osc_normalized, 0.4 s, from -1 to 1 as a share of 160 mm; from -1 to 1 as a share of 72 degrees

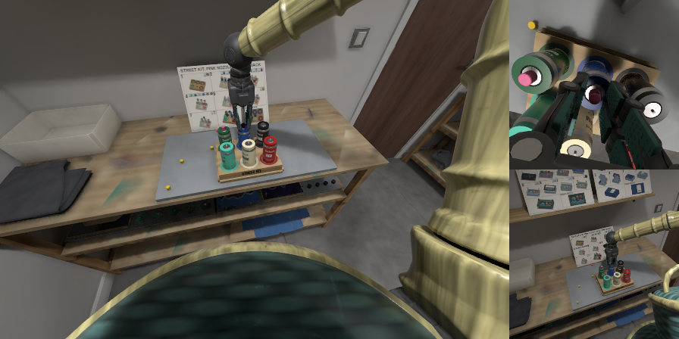R 691 20 998, 1 0 -100, 18 -98 0, 26. Camera 127 -3 1379, 65 -2 -76, -4 -100 0

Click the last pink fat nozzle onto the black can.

[0.070, 0.060, 0.139, 0.000, 0.000, 0.000, 0.54]
